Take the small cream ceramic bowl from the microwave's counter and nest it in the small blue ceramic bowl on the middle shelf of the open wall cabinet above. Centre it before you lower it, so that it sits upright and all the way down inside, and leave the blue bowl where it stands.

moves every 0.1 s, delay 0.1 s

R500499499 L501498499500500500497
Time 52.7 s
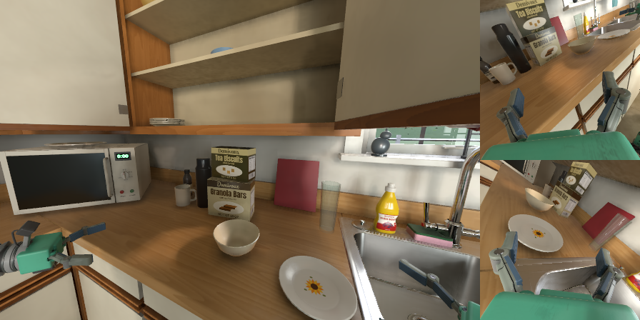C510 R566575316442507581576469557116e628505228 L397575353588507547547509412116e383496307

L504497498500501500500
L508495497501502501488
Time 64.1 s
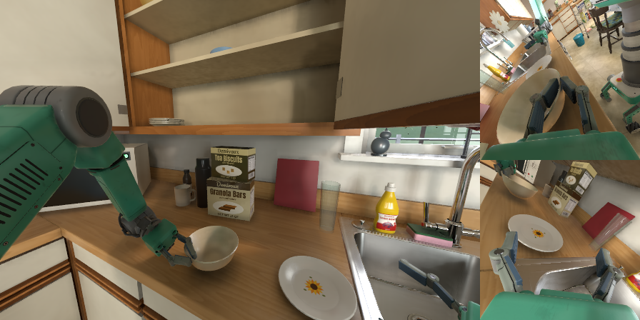C510 R566575315442507581576469557116e628505228 L463576339585520452448536423005e420492318

L500483499
L500489499
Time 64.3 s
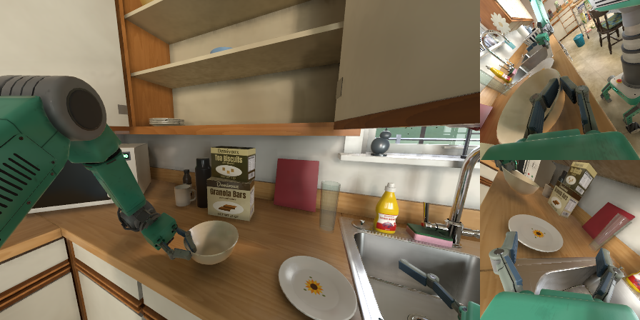C510 R566575315442507581576469557116e628505228 L463572340585520452448537423005e419490316

L500493499500500499500
hold
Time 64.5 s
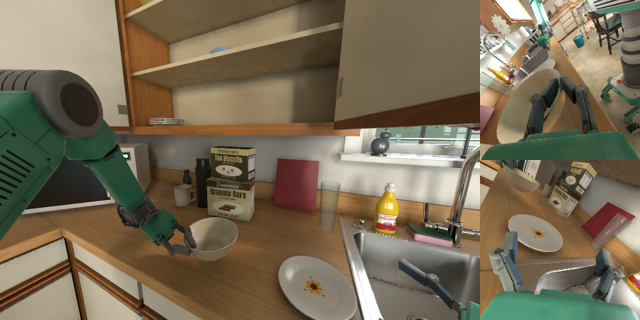C510 R566575315442507581576469557116e628505228 L463570340585520451448537423005e419490316

hold
hold
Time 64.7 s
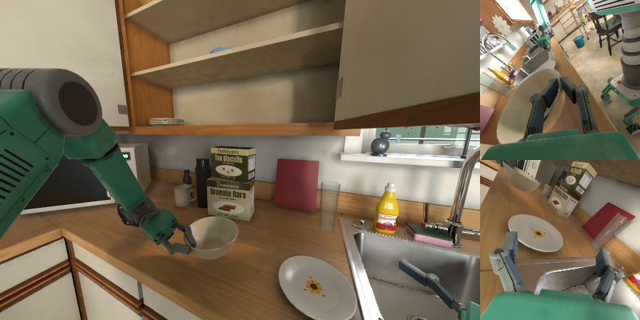C510 R566575315442507581576469557116e628505228 L463570340585520451448537423005e419490316

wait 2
L500498498501500499500
hold
L501498498
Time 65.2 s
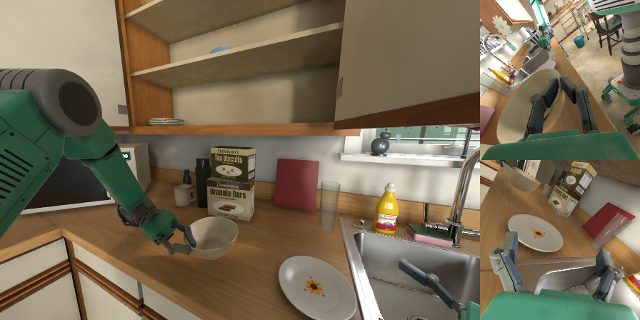C510 R566575315442507581576469557116e628505228 L463570339585519451448537423005e419490316

hold
hold
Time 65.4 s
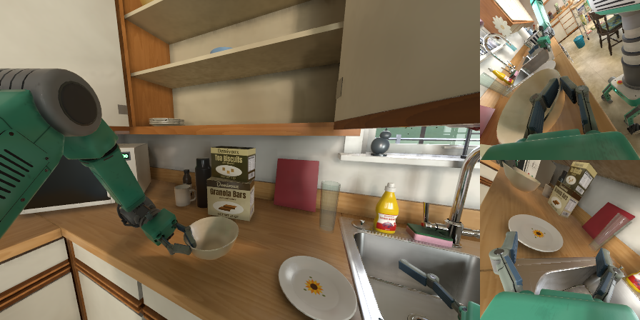C510 R566575315442507581576469557116e628505228 L464570339585519451448537423005e419490316

L498493501500498500500
L497486503500497500500e501495495
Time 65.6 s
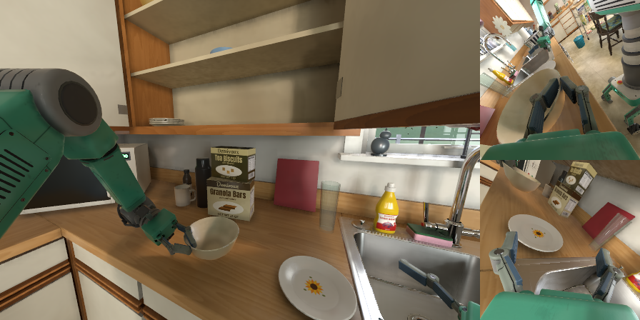C510 R566575315442507581576469557116e628505227 L463569340586519452448537422005e419489315

L495476507501494499500e499490489
L494467510501491499500
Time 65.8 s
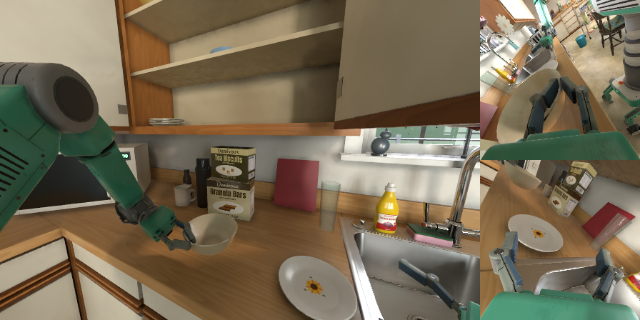C510 R566575315442507581576469557116e628505227 L462565341587520456452537421005e419487313

L492457514500489499500
L491451516499487499500
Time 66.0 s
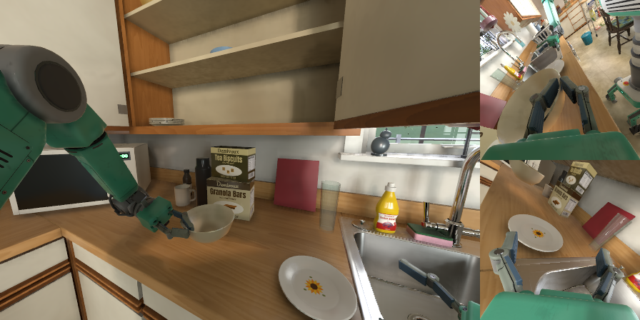C510 R566575315442507581576469557116e628505227 L461557344591519463458536417005e417482307

L490449517500486499500e496480472
L490449517500486500500
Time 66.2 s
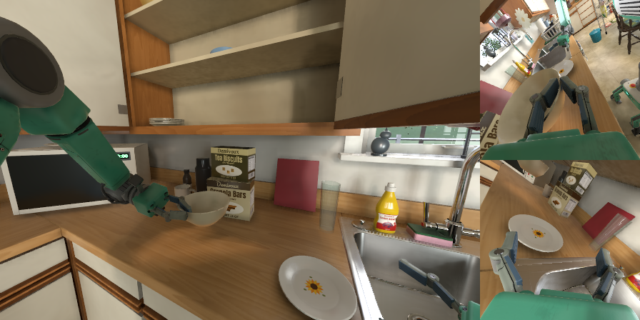C510 R566575315442507581576469557116e628505228 L459546348594519473467536413005e416478301

L491448518500486500500
L491448518500486499500
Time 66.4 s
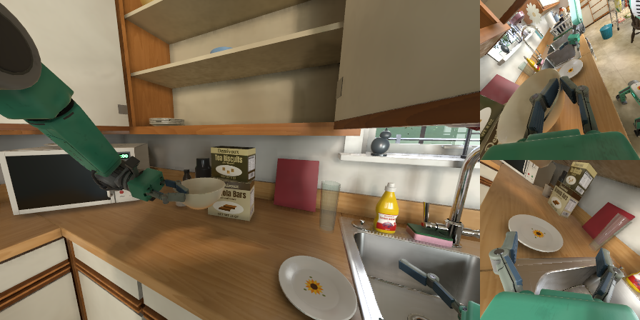C510 R566575316442507581576469557116e628505228 L457536353596520482476535409005e415474294

L490448517500486499500e503488476
L490449517500486499500e506489478
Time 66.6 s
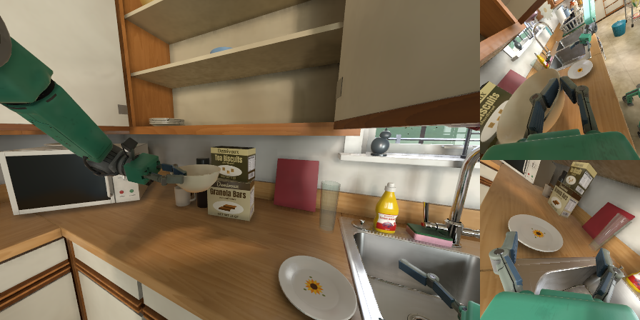C510 R566575316442507581576469557116e628505228 L454525357598519492486535407005e416471289

L491449518500486499500e506491480
L490449518500486499500e505492482
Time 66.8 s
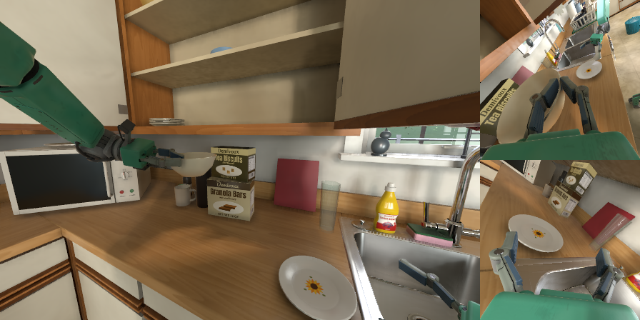C510 R566575316442507581576469557116e628505228 L452515361598519502496534406005e417469284

L490450519500486499500e515494487
L490449519501486499500e521496492
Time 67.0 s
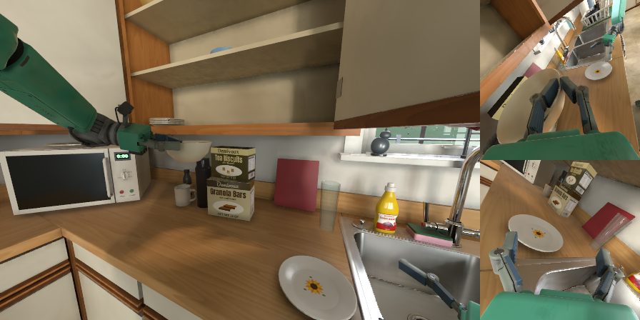C510 R566575316442507581576469557116e628505228 L450504365597519512505534406005e419467280

L492450519501486500500e526498496
L492450520501486500500e524499499
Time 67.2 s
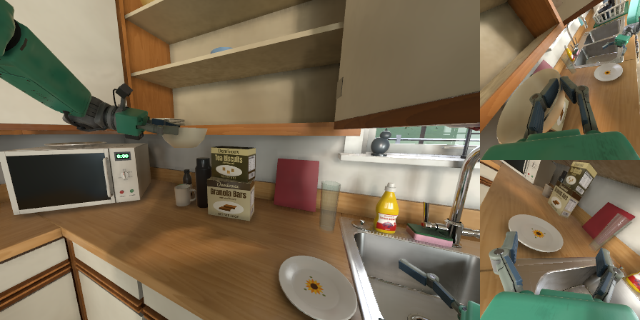C510 R566575316442507581576469557116e628505228 L448494370596519522515534407005e425466279

L492450520501486499500e518500502
L492451520501487499500e518503506
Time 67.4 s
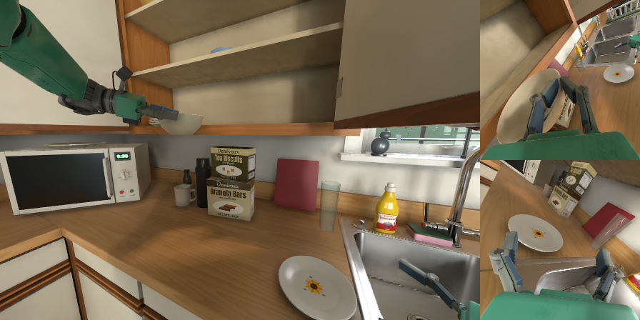C510 R566575316442507581576469557116e628505228 L446484374593520532524534409005e429466279

L493457519501488499500e515504508
L495465516501490499500e508503508
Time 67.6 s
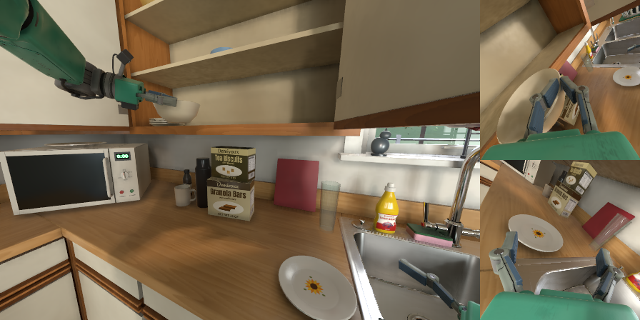C510 R566575316442507581576469557116e628505228 L444474379590520540532533411005e432467280

L497475512501493499500
L498484507501496500500
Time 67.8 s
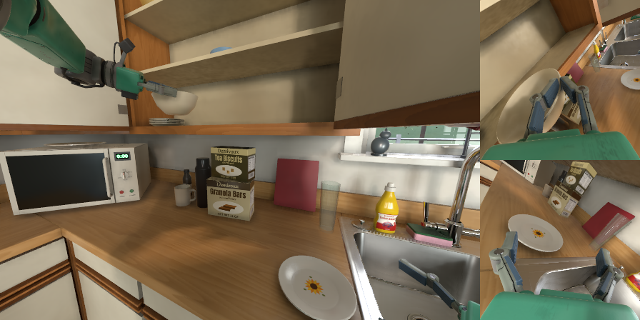C510 R566575316442507581576469557116e628505228 L444469382588519544537533413005e432467281

L499491503
hold
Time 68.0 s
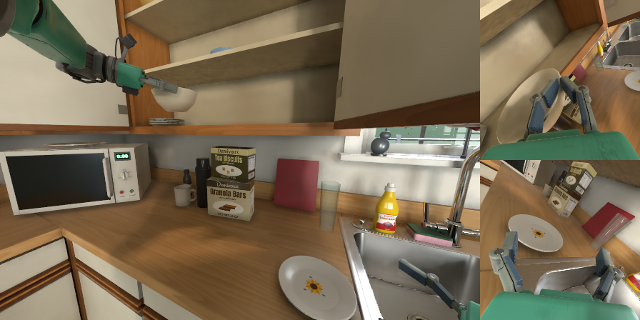C510 R566575316442507581576469557116e628505228 L444467383587519546538533414005e432468281

hold
hold
hold
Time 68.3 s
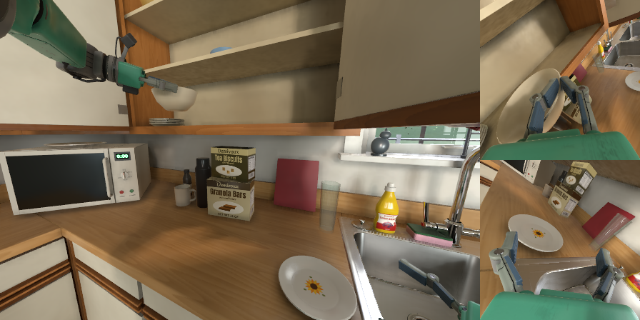C510 R566575316442507581576469557116e628505228 L444467383587519546538533414005e432468281

hold
R500496499 L500495498
R500492499e500494502 L500491498e501494502
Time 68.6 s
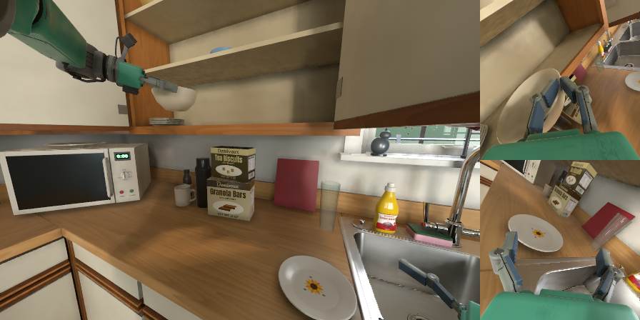C510 R566575316442507581576469557116e628505227 L444467383587519546538533414005e432468281

R500487498e500489502 L499486498e501488502
R500482498e500484503 L499481498e501482501
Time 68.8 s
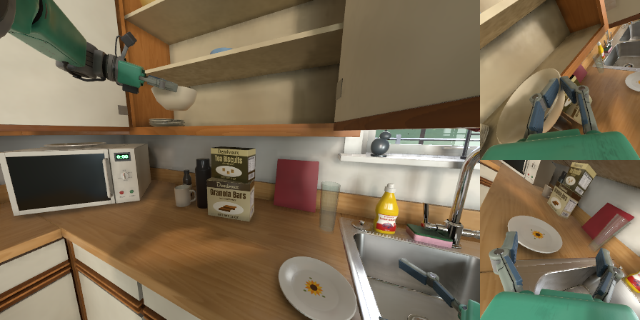C510 R566575316442507581576469557116e628505227 L444467383587519546538533414005e432468281

R500478499e500481502 L500478498e501480502
R500474499e499477500 L500473498e500478502
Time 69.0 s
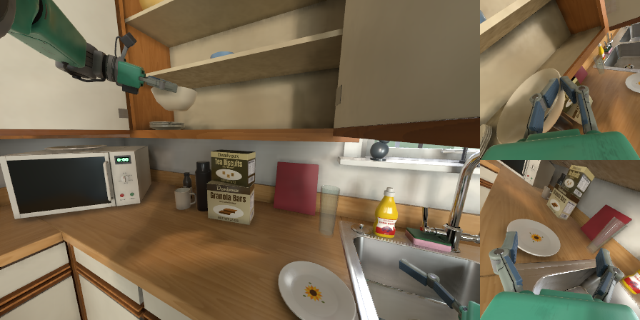C510 R566575316442507581576469557116e628505227 L444467383587519546538533414005e432468281

R500471499e499475498 L500470498e499479502
R500473498e499477499 L500472498e499479502
